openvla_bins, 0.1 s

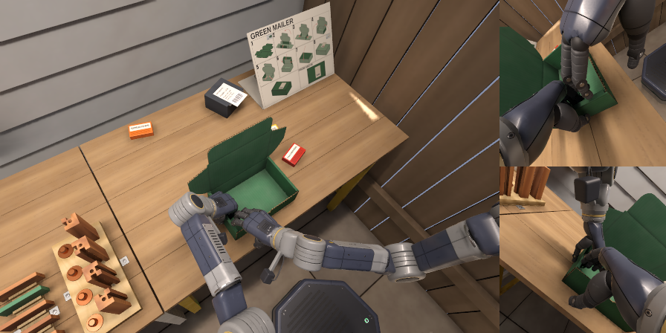R -10 199 834, -29 36 89, -68 -72 8, 74, tips 15 3 125, 22 93 125, 4 91 125, -13 91 121, -27 90 108. L -80 167 894, -11 54 84, -74 51 -43, 8, tips 15 -36 124, 21 -58 125, 4 -60 126, -12 -61 122, -27 -61 109. Base. Camera 896, 7 -51 -86

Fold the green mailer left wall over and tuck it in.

128 128 128 128 128 128 190 128 128 128 128 127 128 128 128 128 128 128 128 128 128 128 128 128 129 127 126 128 1 128 128 128 128 128 128 128 128 128 128 128 128 128 128 128 128 128 128
